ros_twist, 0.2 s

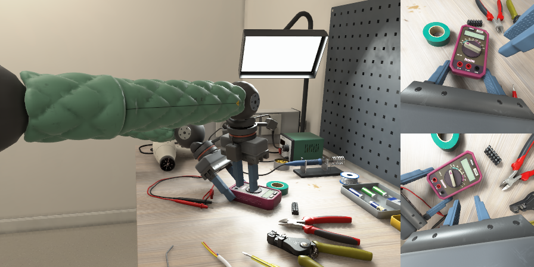R 1066 124 68, 13 5 -99, 52 -86 3, 33. L 1070 206 16, 54 -51 -67, -69 -73 0, 74. Camera 810 -615 391, 18 95 -25, 98 -19 0

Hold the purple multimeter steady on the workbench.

right_twist: {linear: {x: 0.000, y: 0.001, z: 0.000}, angular: {x: 0.00, y: 0.00, z: 0.00}}
right_gripper: {position: 0.033}
left_twist: {linear: {x: -0.001, y: 0.000, z: 0.000}, angular: {x: 0.00, y: 0.00, z: 0.00}}
left_gripper: {position: 0.064}
